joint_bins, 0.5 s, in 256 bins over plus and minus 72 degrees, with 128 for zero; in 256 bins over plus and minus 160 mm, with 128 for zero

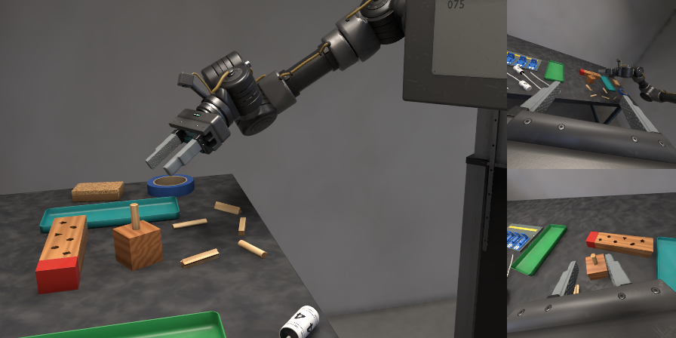R joints 42 39 -30 107 -51 -65 93, 683 -321 164, 85 -8 -52, -9 -100 0, 50. L joints 23 72 -21 144 -23 -9 -85, 445 203 304, 59 -80 -14, -77 -61 19, 110. Torso joints 759. Camera 1239 460 418, -68 -68 -27, -70 71 -3

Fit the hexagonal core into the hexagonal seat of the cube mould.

done
